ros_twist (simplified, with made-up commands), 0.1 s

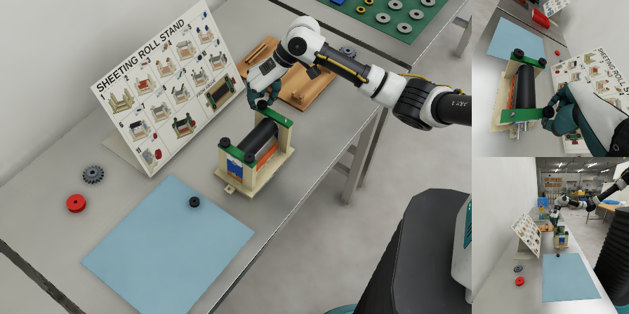R 519 -403 149, 0 -1 -100, 78 63 -1, 13, tips 15 28 124, 15 69 125, 6 43 74, -10 41 66, -21 40 59. Base. Camera 299 501 1233, 18 -54 -82, -95 -31 0

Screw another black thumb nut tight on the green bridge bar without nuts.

twist: {linear: {x: 0.000, y: 0.000, z: 0.000}, angular: {x: 0.01, y: -0.01, z: 1.22}}
gripper: {position: 0.000}
thumb: {thumb_x: 0.001, thumb_y: 0.085, thumb_z: -0.025}
index: {index_x: 0.010, index_y: -0.082, index_z: -0.028}
middle: {middle_x: 0.000, middle_y: 0.003, middle_z: -0.020}
ring: {ring_x: 0.000, ring_y: -0.001, ring_z: -0.019}
little: {little_x: -0.002, little_y: 0.000, little_z: -0.020}
cmd_vel: {linear: {x: 0.000, y: 0.000}, angular: {z: 0.00}}
